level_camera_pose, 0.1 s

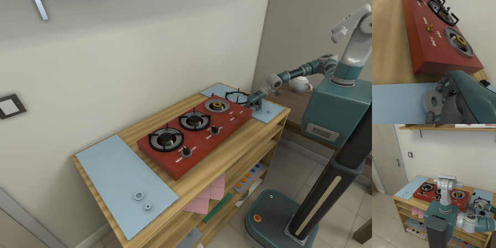R 405 693 1016, 0 100 0, -100 0 -9, 28, tips 17 18 107, 16 77 108, 6 44 63, -10 41 57, -21 40 52. Base. Camera 1558, -2 61 79, 100 4 0
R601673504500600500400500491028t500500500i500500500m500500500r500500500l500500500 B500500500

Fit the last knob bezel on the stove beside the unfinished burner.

R601669504500600500401500488013t500505499i501495499m500501499r500500499l500501499
